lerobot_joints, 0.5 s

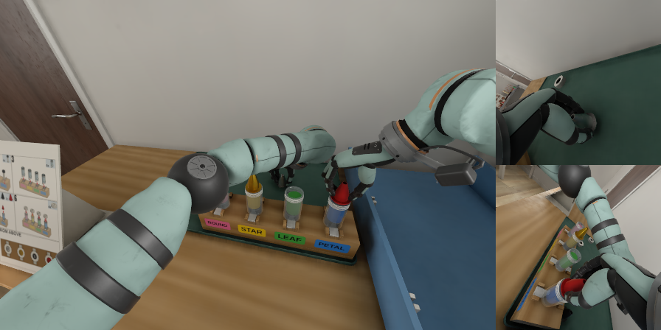R joints 91 59 -44 105 126 -91 25, 512 -80 1019, 0 0 -100, 35 94 0, 19, tips 13 23 105, 18 55 105, 3 55 105. L joints 114 14 -100 40 114 -107 139, 689 46 885, 0 1 -100, -57 -82 0, 25, tips 13 -20 105, 17 -59 106, 3 -58 105. Torso joints 149. Base. Head 14 21. Camera 222 22 1276, 79 23 -57, 24 -97 -6
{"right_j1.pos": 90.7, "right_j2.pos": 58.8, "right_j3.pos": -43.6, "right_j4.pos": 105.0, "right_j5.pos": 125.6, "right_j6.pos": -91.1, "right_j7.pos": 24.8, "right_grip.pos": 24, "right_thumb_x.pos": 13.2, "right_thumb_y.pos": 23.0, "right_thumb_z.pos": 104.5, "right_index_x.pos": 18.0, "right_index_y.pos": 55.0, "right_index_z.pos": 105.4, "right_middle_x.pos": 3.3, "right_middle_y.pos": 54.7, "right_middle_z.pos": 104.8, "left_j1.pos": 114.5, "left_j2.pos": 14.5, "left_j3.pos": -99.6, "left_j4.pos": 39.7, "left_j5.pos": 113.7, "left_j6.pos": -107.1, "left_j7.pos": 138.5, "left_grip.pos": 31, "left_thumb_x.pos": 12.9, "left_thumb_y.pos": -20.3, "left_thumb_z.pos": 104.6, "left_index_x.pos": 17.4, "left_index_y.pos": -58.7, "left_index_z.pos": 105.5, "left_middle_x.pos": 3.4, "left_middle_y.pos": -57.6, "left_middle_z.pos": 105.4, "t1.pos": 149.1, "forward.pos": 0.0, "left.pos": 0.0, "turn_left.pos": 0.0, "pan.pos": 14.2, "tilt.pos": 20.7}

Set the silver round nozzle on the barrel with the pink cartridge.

{"right_j1.pos": 92.8, "right_j2.pos": 58.8, "right_j3.pos": -43.7, "right_j4.pos": 103.7, "right_j5.pos": 127.5, "right_j6.pos": -92.4, "right_j7.pos": 25.3, "right_grip.pos": 34, "right_thumb_x.pos": 13.0, "right_thumb_y.pos": 18.5, "right_thumb_z.pos": 104.7, "right_index_x.pos": 17.9, "right_index_y.pos": 60.3, "right_index_z.pos": 105.5, "right_middle_x.pos": 3.3, "right_middle_y.pos": 60.1, "right_middle_z.pos": 105.0, "left_j1.pos": 116.5, "left_j2.pos": 18.7, "left_j3.pos": -99.0, "left_j4.pos": 46.7, "left_j5.pos": 114.2, "left_j6.pos": -107.6, "left_j7.pos": 139.6, "left_grip.pos": 3, "left_thumb_x.pos": 14.7, "left_thumb_y.pos": -42.0, "left_thumb_z.pos": 97.9, "left_index_x.pos": 17.1, "left_index_y.pos": -42.5, "left_index_z.pos": 100.8, "left_middle_x.pos": 3.4, "left_middle_y.pos": -49.3, "left_middle_z.pos": 103.0, "t1.pos": 149.2, "forward.pos": 0.1, "left.pos": 0.0, "turn_left.pos": 0.0, "pan.pos": 14.2, "tilt.pos": 20.6}
